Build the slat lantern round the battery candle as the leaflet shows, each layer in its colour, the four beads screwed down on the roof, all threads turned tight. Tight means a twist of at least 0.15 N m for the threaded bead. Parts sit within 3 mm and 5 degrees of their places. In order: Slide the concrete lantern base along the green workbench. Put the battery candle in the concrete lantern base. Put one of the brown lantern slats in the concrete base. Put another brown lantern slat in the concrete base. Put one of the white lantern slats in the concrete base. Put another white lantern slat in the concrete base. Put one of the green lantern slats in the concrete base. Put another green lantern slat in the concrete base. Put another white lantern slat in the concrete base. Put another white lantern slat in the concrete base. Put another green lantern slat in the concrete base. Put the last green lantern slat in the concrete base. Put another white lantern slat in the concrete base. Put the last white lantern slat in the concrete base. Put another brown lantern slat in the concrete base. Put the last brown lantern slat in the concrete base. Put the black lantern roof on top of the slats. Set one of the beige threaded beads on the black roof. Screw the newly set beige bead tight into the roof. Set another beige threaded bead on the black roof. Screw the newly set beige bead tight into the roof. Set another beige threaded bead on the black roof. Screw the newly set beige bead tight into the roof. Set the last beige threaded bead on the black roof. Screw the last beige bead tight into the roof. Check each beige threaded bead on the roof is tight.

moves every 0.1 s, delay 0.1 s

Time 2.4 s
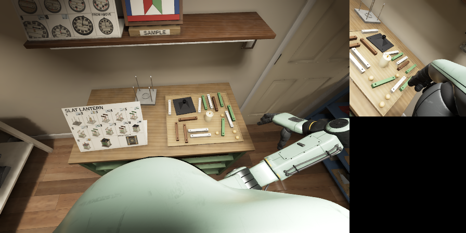C556 R612653324500600500467500594115t519487648i527625649m505626650r484626645e558637267

hold
B501500497
B504500488
B507500476
R500500500 B511500464
R501500500 B514499455
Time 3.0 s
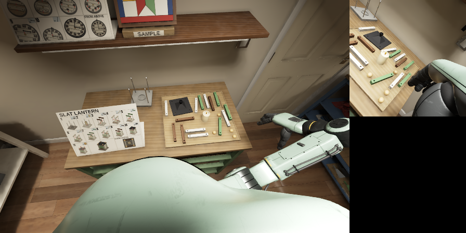C556 R612653324500600500467500594115t519487648i527625649m505626650r484626645e558637267

R501500500 B516499448
B517499444
R500500499 B517499442
B517499441
B517499444
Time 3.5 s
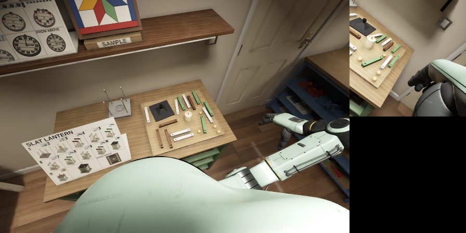C556 R612653324500600500467500594115t519487648i527625649m505626650r484626645e558637267

B516499450
B513499458
B510500467
R499499500 B507500478
B504500489
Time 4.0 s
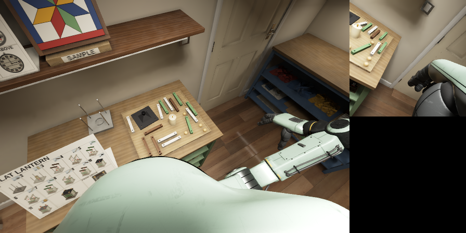C556 R612653324500600500467500594115t519487648i527625649m505626650r484626645e558637267

R499500501
hold
hold
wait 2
Ri501500500r500496501
Ri502500500m501500500r500473498
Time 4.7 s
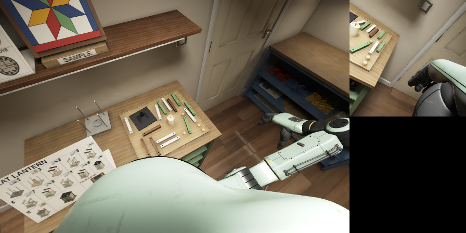C556 R612653324500600500467500594115t519487648i527625649m505626650r484626645e558637267

Ri503500500m502500500r501433476
Rm503500500r502432446
Rr503460441
Rr502490462
Rr501501488
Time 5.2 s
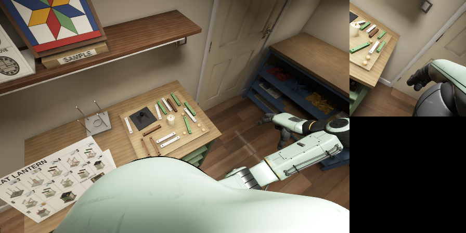C556 R612653324500600500467500594115t519487647i530625649m508626650r486548588e558637267

Rr500500496
R497500505t500502501i500495501m500498500
R490501519500499500500t500506501i500492501m500494500
R483503533t500509501i500490500m500491500
R478503543500499500500t500511501i500490500m500490500
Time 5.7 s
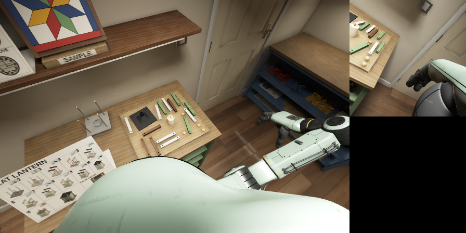C556 R609653330500600500466500594110t519490648i530618650m508621650r486548580e556637271

R476503547501498499500t500509501i500490500m500490500
R476503547501498499500t500506500i500490500m500490500
R476503547501498500500t500503498i500490500m500489500
R476503547t500502498i500490500m500489500
R476503547501499500500t500506500i500490500m500489500
